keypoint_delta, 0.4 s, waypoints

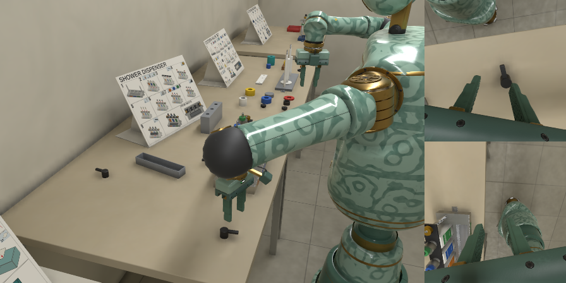R 355 460 1398, -1 100 1, 100 1 -2, 37. L 61 655 878, 1 100 0, -63 1 -78, 48. Base. Camera 730, 0 45 89, 100 0 0

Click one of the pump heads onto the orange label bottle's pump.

R500500500 L474534488529499485470500513
